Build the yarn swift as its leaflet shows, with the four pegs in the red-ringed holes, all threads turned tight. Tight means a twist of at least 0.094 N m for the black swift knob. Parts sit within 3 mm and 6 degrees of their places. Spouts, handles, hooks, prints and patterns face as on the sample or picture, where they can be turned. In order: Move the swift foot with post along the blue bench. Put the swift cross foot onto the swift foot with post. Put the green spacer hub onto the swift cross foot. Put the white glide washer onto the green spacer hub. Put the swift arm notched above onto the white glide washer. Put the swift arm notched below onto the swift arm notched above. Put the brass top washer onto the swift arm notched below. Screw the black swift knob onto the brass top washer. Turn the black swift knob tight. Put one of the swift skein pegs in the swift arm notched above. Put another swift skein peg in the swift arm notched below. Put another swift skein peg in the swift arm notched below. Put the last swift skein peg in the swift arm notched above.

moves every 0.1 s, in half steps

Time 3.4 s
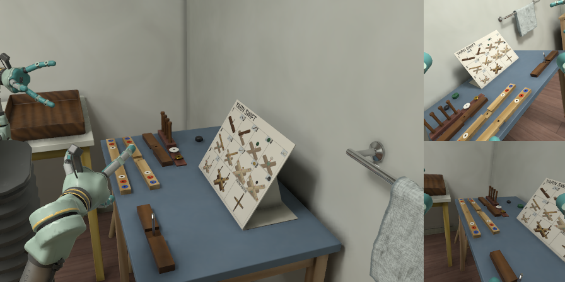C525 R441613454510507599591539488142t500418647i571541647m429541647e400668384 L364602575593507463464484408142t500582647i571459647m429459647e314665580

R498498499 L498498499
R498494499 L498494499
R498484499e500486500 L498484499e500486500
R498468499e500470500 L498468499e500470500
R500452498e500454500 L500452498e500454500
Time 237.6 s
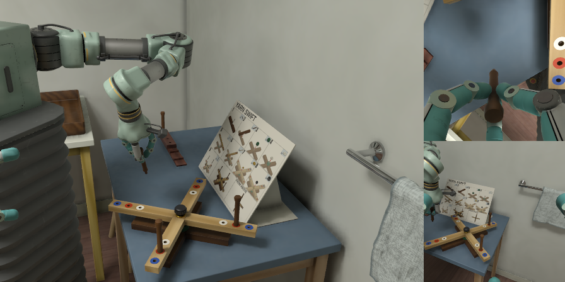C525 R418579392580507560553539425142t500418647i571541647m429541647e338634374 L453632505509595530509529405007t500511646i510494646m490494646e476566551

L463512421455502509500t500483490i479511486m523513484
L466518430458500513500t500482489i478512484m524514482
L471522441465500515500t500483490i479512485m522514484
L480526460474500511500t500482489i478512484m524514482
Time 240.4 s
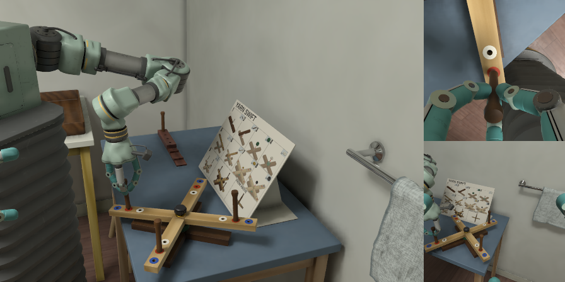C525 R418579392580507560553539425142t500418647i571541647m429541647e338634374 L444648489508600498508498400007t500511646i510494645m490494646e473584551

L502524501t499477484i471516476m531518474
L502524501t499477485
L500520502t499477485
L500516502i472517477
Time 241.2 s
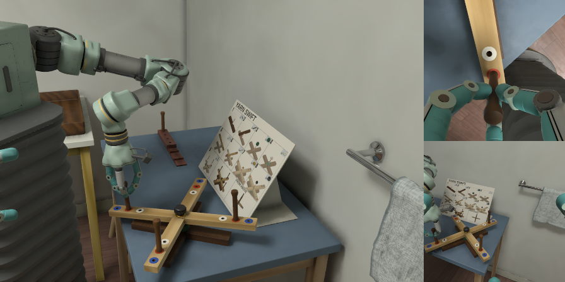C525 R418579391580507560553539425142t500418647i571541647m429541647e338634374 L445649489507600498507498400006t500510645i510494645m490494646e472585552

L509480502503500512500
L508474500504500516500
L506478500
Lt500482489i477513483m525515481
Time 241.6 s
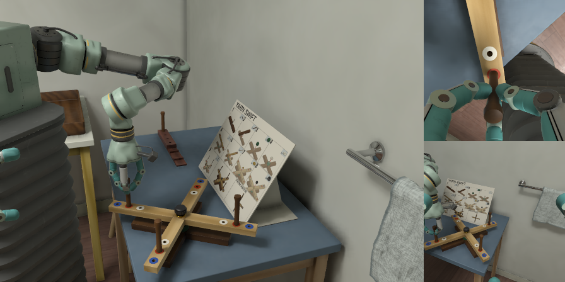C525 R418579392580507560553539425142t500418647i571541647m429541647e338634374 L446646489500600500508500400006t500510645i510494645m491494646e473583553

L499494502500500500500t500484491i479512486m522513484
hold
hold
hold
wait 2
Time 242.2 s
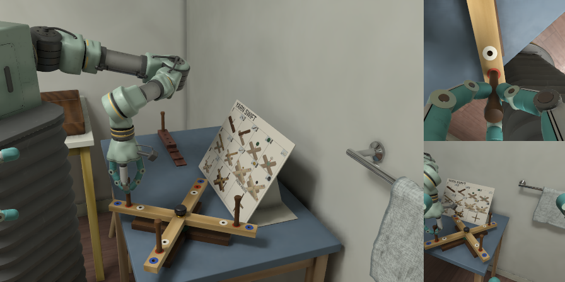C525 R418579392580507560553539425142t500418647i571541647m429541647e338634374 L446646489500600500508500400007t500511646i511494645m490494646e473583553

L499500502
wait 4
Lt500487493i484509490m517510489
Lt500495498i494503497m506504497
Lt500501500i501500500m499500500
Lt500502500i502499500m499499500
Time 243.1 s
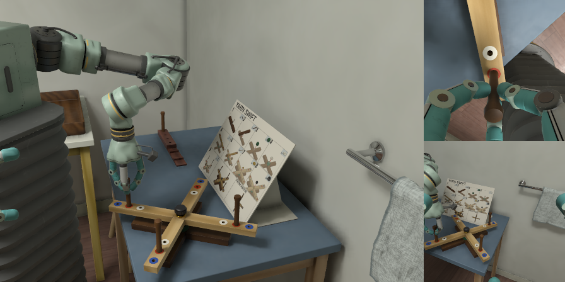C525 R418579392580507560553539425142t500418647i571541647m429541647e338634374 L446646489500600500508500400011t500513646i512493646m489493647e473583553

Lt500503500i502499500m498499500
Lt500504499i503498499m497498499
Lt500508500i507496500m491495499
Lm493496500
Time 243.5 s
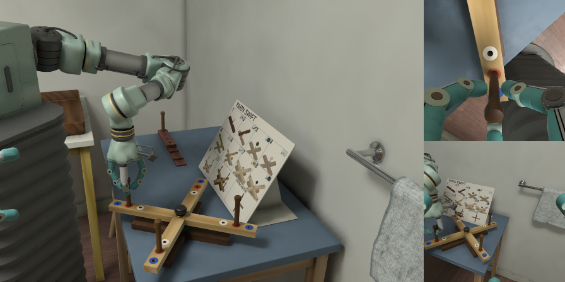C525 R418579392580507560553539425142t500418647i571541647m429541647e338634374 L446646489500600500508500400023t500519646i517491646m483490646e473583553

Lt500505501i504497501
hold
hold
Lt500501500
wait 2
L499482502t500501500i502499500m498499500
L500462502
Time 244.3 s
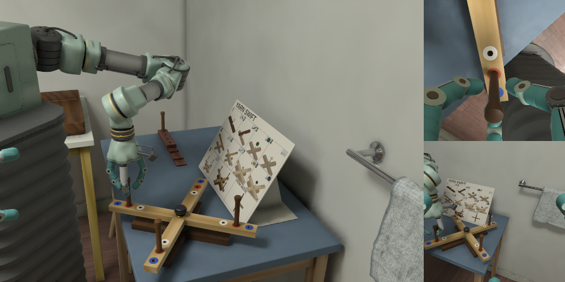C525 R418579392580507560553539425142t500418647i571541647m429541647e338634374 L446646489500600500508500400030t500523647i520488646m480489646e473582553

L506434509503500497500t500501500
L515416517509500496500
L525424535518498491500
L533444556530496488500
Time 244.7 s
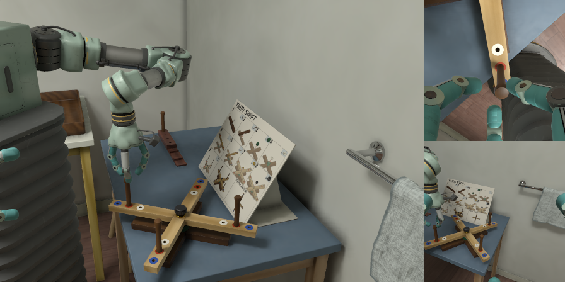C525 R418579392580507560553539425142t500418647i571541647m429541647e338634374 L448635491503600504508504400033t500524647i521488646m479488646e474574553

L533466572538496488500
L531478583543496489500
L528484588544494495500
L525486593545494499500
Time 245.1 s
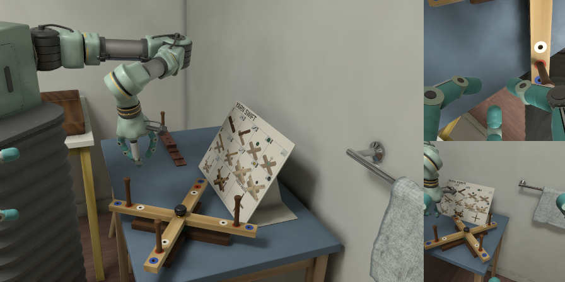C525 R418579392580507560553539425142t500418647i571541647m429541647e338634374 L454630504508596526511525404033t500524647i521488646m479488646e475565553

L523490597543492506500
L520490602542492510500
L517492609537490515500
L514494612534490518500
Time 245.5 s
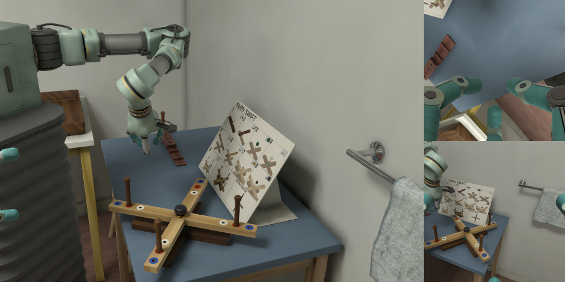C525 R418579392580507560553539425142t500418647i571541647m429541647e338634374 L457628521501588548513548413033t500524647i521488646m479488646e473560559

L513496616529488524500
L510496621523486527500
L509496626515486527500
L508496628509486529500
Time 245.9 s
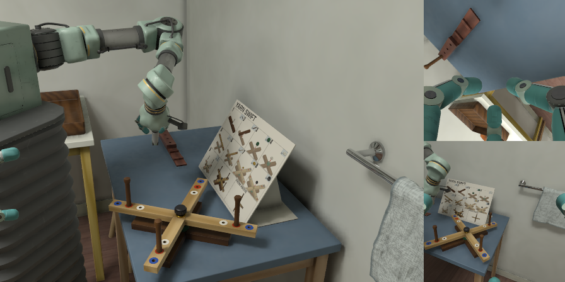C525 R418579392580507560553539425142t500418647i571541647m429541647e338634374 L459628541485579559511561422033t500524647i521488646m479488646e467556572

L504498631502486526500
L503498633498484525500
L501498636495484522500
L499500636493486520500
